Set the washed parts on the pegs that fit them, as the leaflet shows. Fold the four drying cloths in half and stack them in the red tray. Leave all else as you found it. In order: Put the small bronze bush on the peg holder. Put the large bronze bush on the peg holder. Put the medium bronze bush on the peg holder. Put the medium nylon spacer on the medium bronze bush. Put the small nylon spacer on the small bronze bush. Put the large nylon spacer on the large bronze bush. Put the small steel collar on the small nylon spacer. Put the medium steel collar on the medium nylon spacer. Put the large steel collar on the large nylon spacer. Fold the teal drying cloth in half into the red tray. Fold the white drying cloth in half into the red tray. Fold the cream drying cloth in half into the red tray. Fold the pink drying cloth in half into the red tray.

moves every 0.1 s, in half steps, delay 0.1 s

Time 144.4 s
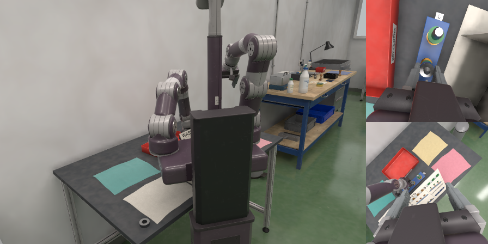C520 R552578584490585552598500519094e570521486 L507676600514597518577500437036e489559557

hold
L500500498500500500527
hold
hold
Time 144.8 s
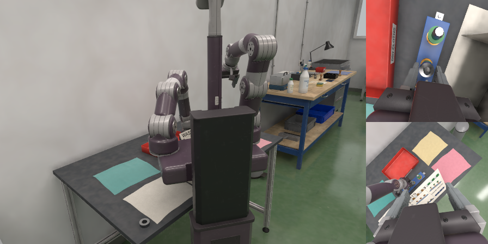C520 R552578584490585552598500519094e570521486 L507676600514597518577500437057e489560557

L498498498
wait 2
L498494498
L500484498
L500470498
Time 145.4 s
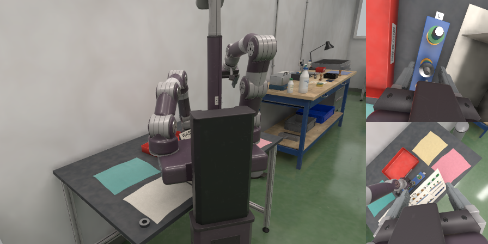C520 R552578584490585552598500519094e570521486 L507676600514597518577500437063e489560557

L500456500
L498454498
L498462498
L498478498
